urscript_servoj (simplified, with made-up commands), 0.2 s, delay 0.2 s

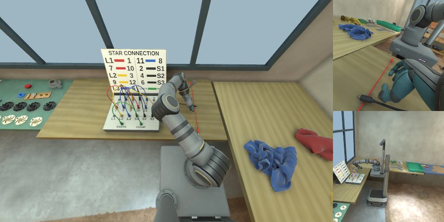R joints -47 67 -61 81 -154 -97 -9, 431 -19 49, 1 -46 -89, -100 -3 0, 15, tips 14 20 90, 14 59 91, 5 36 62. Torso joints 524. Base. Head 0 57. Camera 9 159 663, 54 0 -84, 0 -100 0
servoj([-0.8259, 1.1764, -1.0710, 1.4057, -2.6943, -1.6858, -0.1555])
rq_move(209)
set_thumb([0.014, 0.020, 0.090])
set_index([0.014, 0.059, 0.091])
set_middle([0.005, 0.036, 0.062])
set_torso([0.524])
set_base([0.000, 0.000, 0.0000])
set_head([-0.0017, 0.9995])

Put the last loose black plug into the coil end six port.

servoj([-0.7848, 1.3531, -1.1417, 1.2313, -2.6338, -1.6874, -0.2186])
rq_move(204)
set_thumb([0.014, 0.019, 0.090])
set_index([0.014, 0.060, 0.091])
set_middle([0.005, 0.037, 0.062])
set_head([-0.0035, 0.9992])
